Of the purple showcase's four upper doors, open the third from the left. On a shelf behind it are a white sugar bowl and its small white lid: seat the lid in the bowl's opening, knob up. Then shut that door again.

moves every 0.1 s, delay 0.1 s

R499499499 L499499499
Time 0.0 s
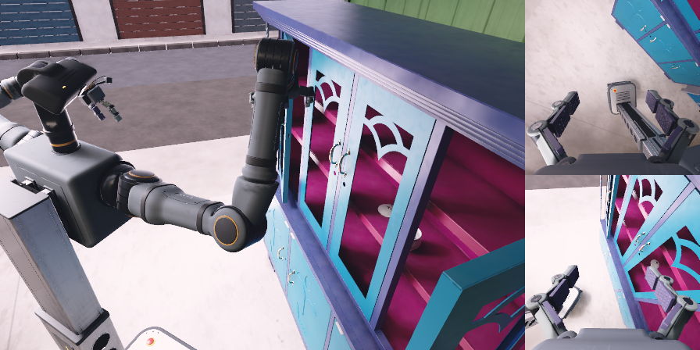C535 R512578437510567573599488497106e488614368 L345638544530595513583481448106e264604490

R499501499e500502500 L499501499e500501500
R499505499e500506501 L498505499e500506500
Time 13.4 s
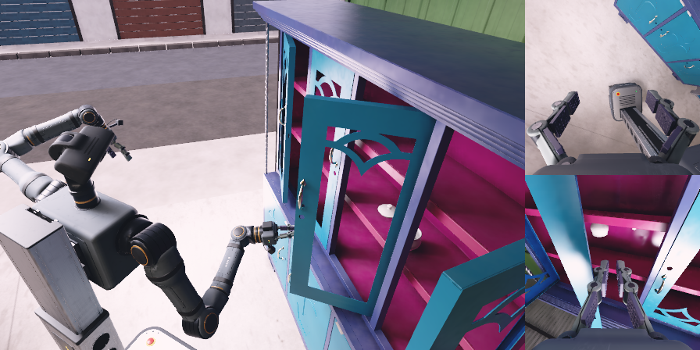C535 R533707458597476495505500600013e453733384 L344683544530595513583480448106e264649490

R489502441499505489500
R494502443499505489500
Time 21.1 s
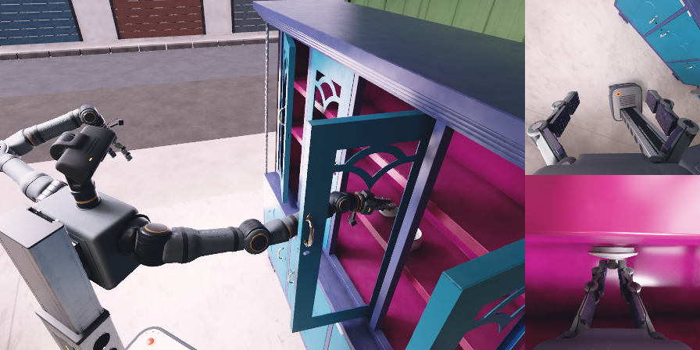C535 R616693484591528530469500595018e492685431 L345683544530595513583481448106e264649490

R498460468500515500500
R499462463500517499500
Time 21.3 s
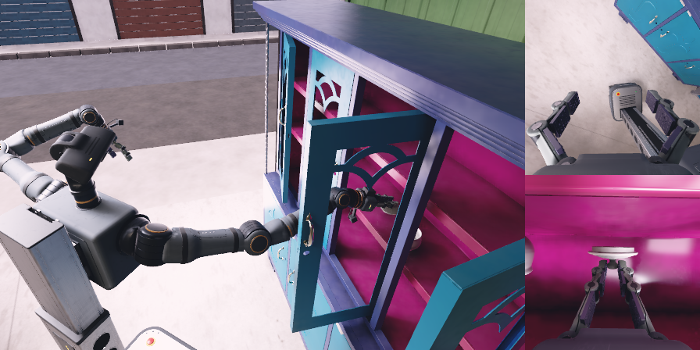C535 R616687481593528525474500597018e492685430 L345683544530595513583481448106e264649490

R499470460500519499500
R499480457500520499500
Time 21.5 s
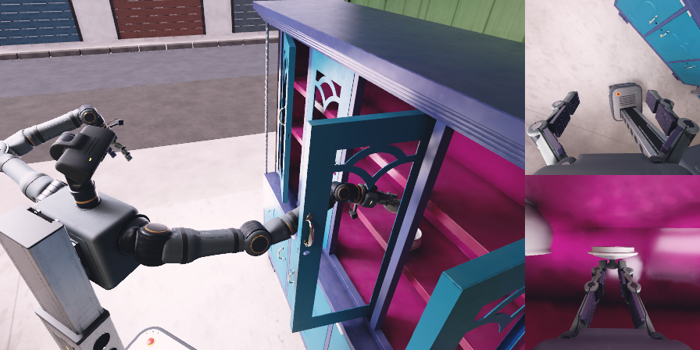C535 R616681475595528516483500599018e492684429 L345683544530595513583481448106e264649490

R499489456500521500500
R500495455500522500500
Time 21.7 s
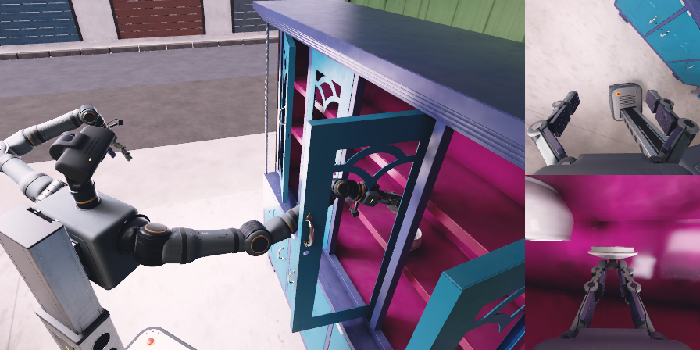C535 R617677468596527506494500600018e493684428 L345683544530595513583481448106e264649490

R500499455500522500500
R499500456500521500500
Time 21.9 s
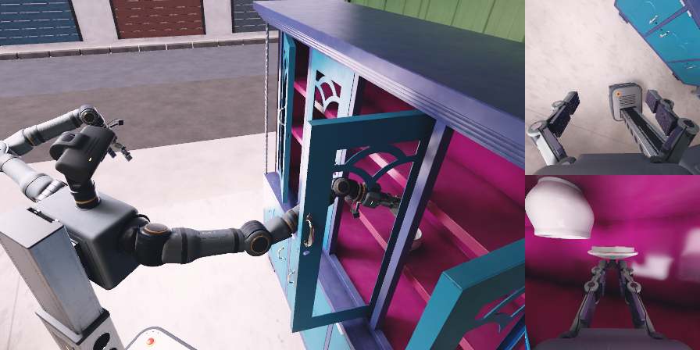C535 R617676461596528494506500600018e493683428 L345683544530595513583481448106e264649490

R498501460500519500500
R498500468500515500500
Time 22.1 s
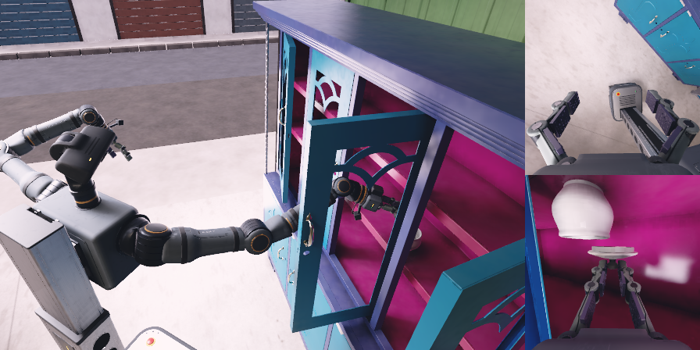C535 R617676454594528482519500598018e493682428 L345683544530595513583481448106e264649490

R498499477500511500500
R498499487500507500500
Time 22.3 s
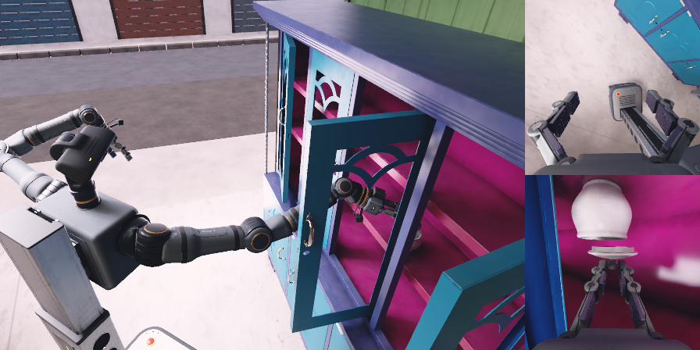C535 R617676448592528473528500596018e493680429 L345683544530595513583481448106e264649490

hold
hold
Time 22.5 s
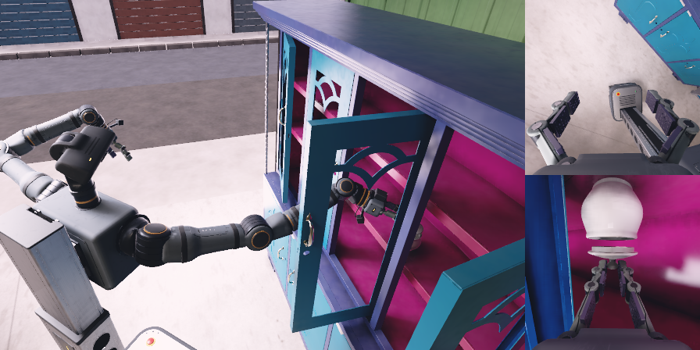C535 R617676445591528468533500594018e493678429 L345683544530595513583481448106e264649490

hold
R498501499
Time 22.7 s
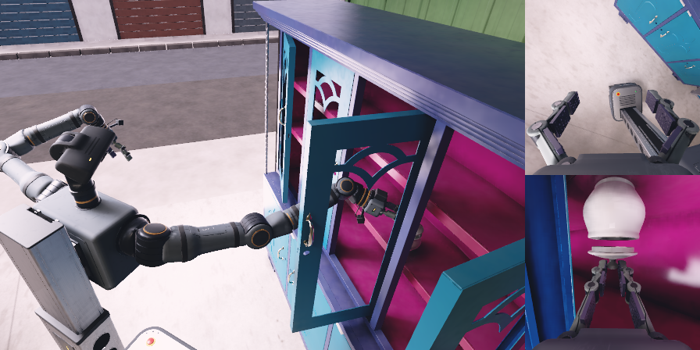C535 R617676444590528467534500594018e493677430 L345683544530595513583481448106e264649490

R498504499
R499508498
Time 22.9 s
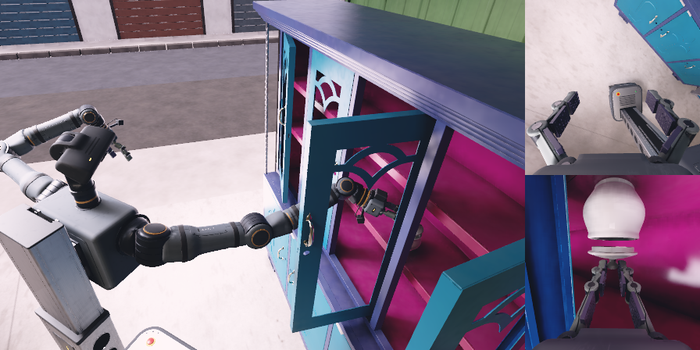C535 R617676445590528467534500594018e493677430 L345683544530595513583481448106e264649490

R499511499
R499511499
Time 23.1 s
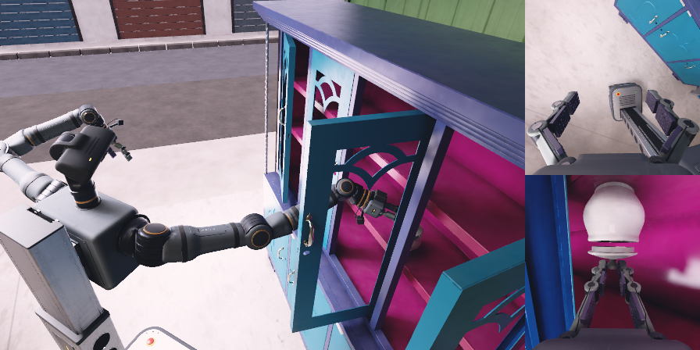C535 R617678444590528467534500594018e493678430 L345683544530595513583481448106e264649490

R499508499500500500514
R498504499
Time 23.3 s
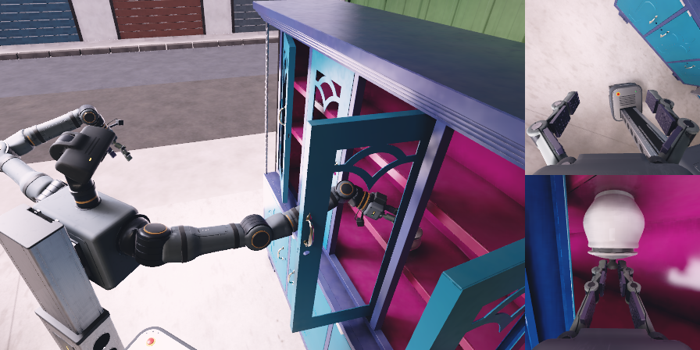C535 R618680444590528467534500594018e493679430 L345683544530595513583481448106e264649490

hold
hold
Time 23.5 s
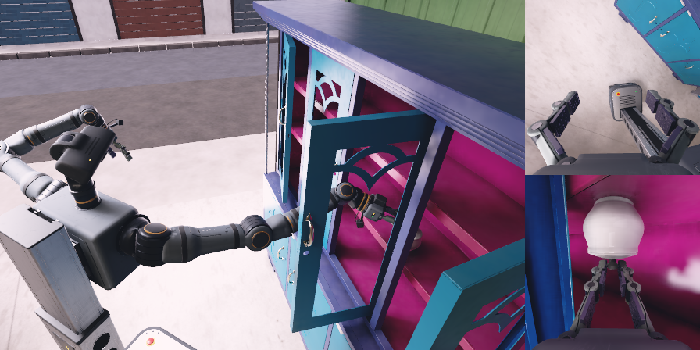C535 R618681444590528467534500594021e493679430 L345683544530595513583481448106e264649490

hold
hold
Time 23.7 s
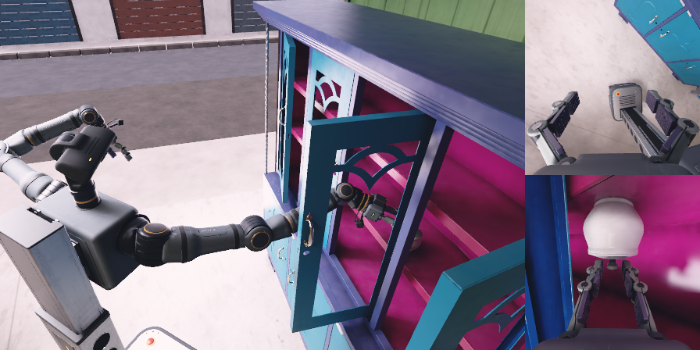C535 R618681444590528467534500594033e493680429 L345683544530595513583481448106e264649490

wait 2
R483495504499504497500
R466492508497508494500
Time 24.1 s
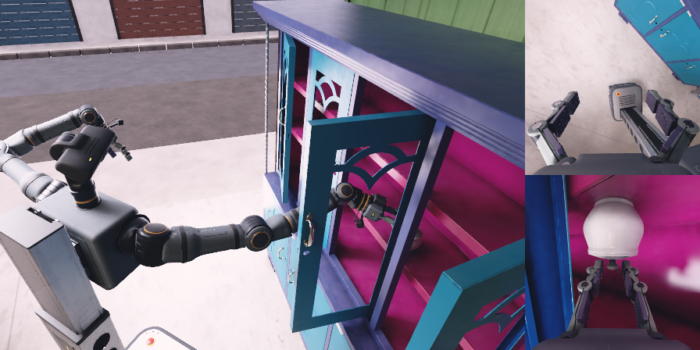C535 R618681444590528467534500594033e493680429 L345683544530595513583481448106e264649490

R446492510495512491500
R436494507494514489500
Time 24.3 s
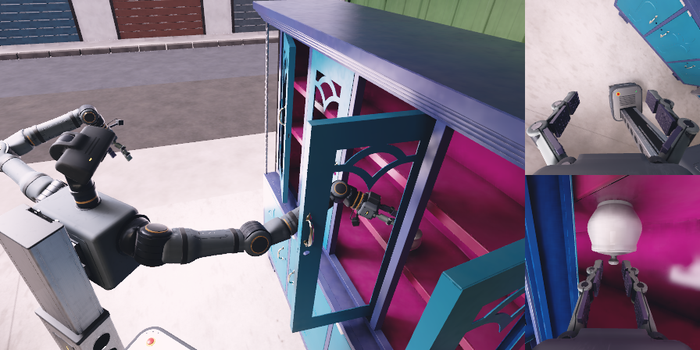C535 R609680447589522461540500592033e491689428 L345683544530595513583481448106e264649490

R431497500493513487500
R430500495493511486480
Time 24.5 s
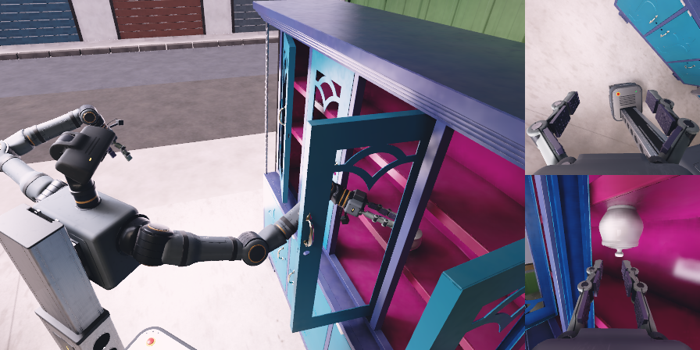C535 R601679448588517455545501589033e490694427 L345683544530595512583481448106e264649490

R431506490492508485500
R432512488492506484500
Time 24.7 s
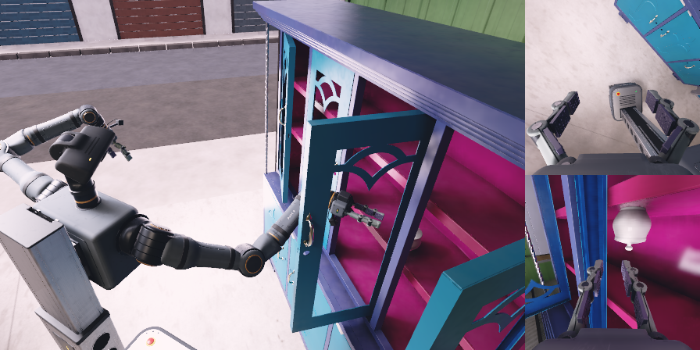C535 R589679447586508450550500587028e487703423 L345683544530595512583481448106e264649490

R434518486491504483500
R435521486491502483500
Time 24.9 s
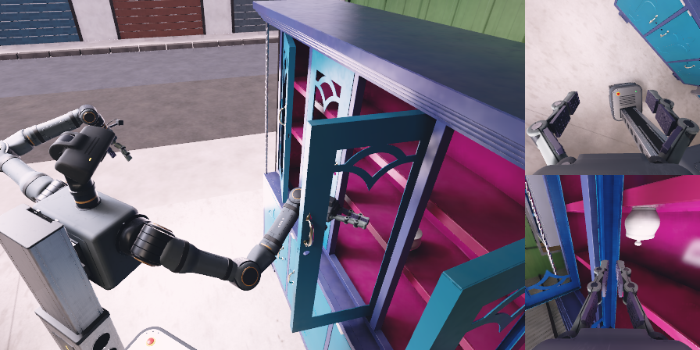C535 R577682445585497448552500585013e484711416 L345683544530595512583481448106e264649490

R437523485491500483500
R437523485491498484500
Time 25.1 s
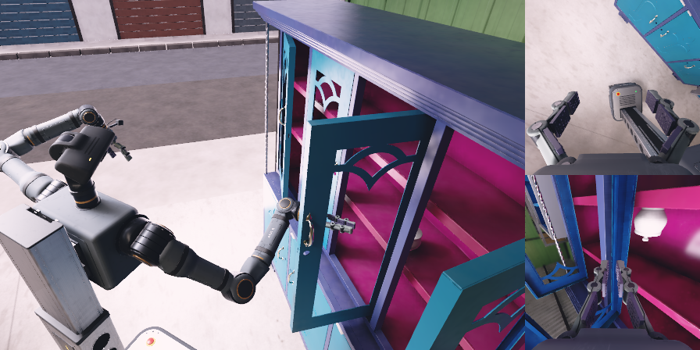C535 R566686443584486448552499585013e480717407 L345683544530595512583481448106e264649490

R438524484491496484500
R438525483492495484500
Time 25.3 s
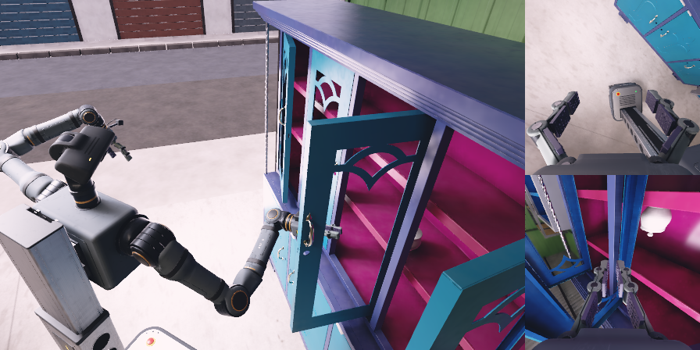C535 R556690440584476451550499587013e476721399 L345683544530595512583481448106e264649490

R439526482492494484500
R439526481492494485500
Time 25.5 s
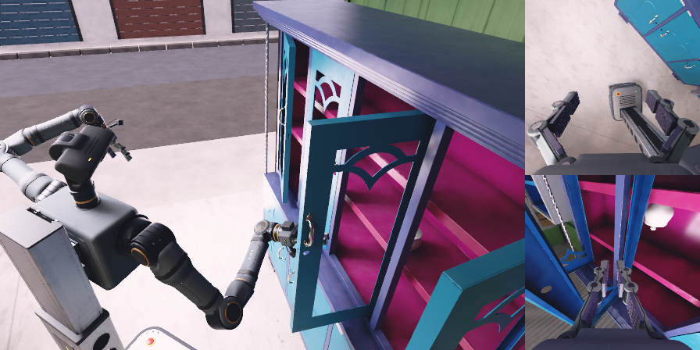C535 R545694438583466456547498588013e471724390 L345683544530595512583481448106e264649490

R440526478493493486500
R442527474493493486500
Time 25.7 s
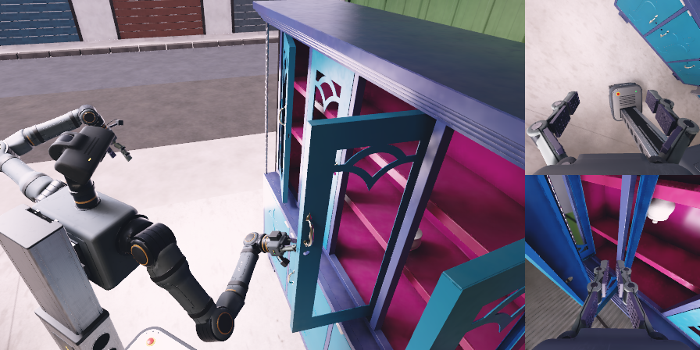C535 R535699435581457461543499590013e465726381 L345683544530595512583481448106e264649489

R447528468494493487500
R453530462495493488500
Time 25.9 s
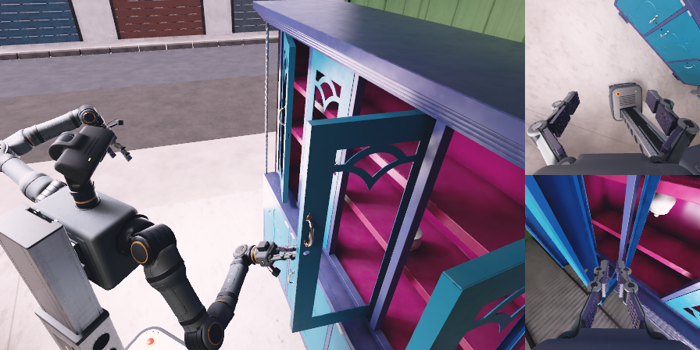C535 R525703430580449467538499592013e459726373 L345683544530595512583481448106e265649490

R465531453496493489500
R479532446496493490500
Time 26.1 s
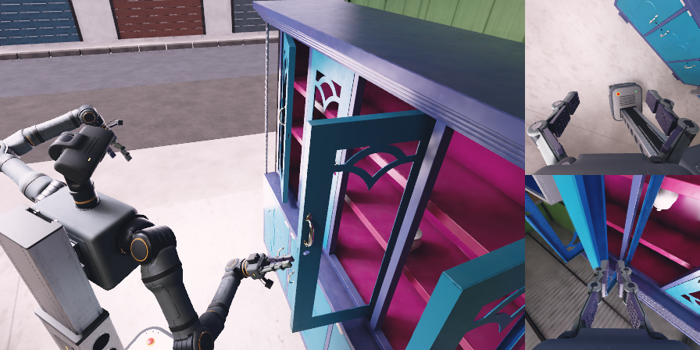C535 R517709424578444472534500594013e453725365 L344683544530595512583480448106e265649490

R497531442496493492500
R514530443497493494500
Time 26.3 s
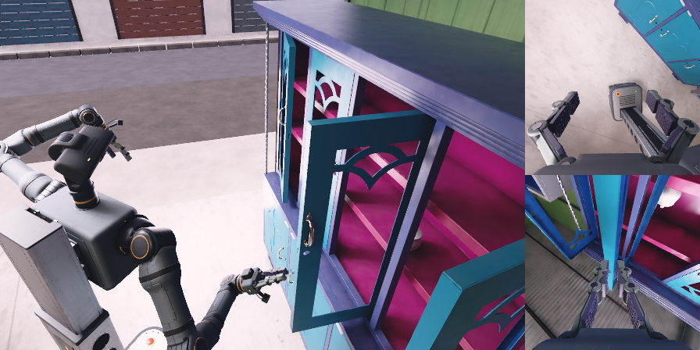C535 R514714415575439477529500596013e451719357 L344683544530595513583480448106e265649490

R533525454498493496500
R544520466498494498500
